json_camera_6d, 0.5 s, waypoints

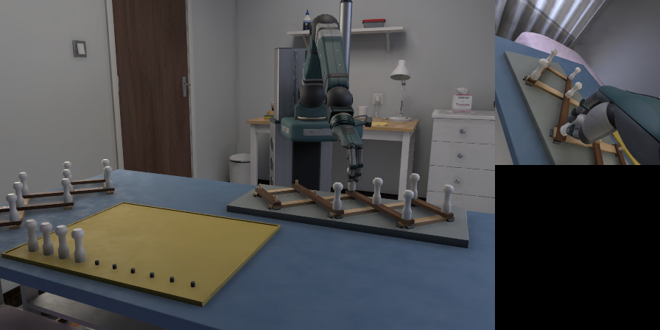R 273 30 1098, 1 100 7, -1 7 -100, 4, tips 15 36 124, 23 53 125, 6 56 125. Base. Camera 1127, -1 -98 -22
{"arm": {"position": [0.273, 0.030, 1.098], "rotation": [1.000, -0.004, -0.013, -0.012, 0.068, -0.998], "gripper": 0.004, "thumb": [0.015, 0.036, 0.124], "index": [0.023, 0.053, 0.125], "middle": [0.006, 0.056, 0.125]}, "base": [0.000, 0.000, 0.000]}

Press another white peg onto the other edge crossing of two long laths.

{"arm": {"position": [0.272, 0.041, 1.101], "rotation": [1.000, -0.002, -0.015, -0.014, 0.068, -0.998], "gripper": 0.000, "thumb": [0.015, 0.047, 0.120], "index": [0.023, 0.050, 0.124], "middle": [0.006, 0.050, 0.122]}, "base": [0.000, 0.000, 0.000]}
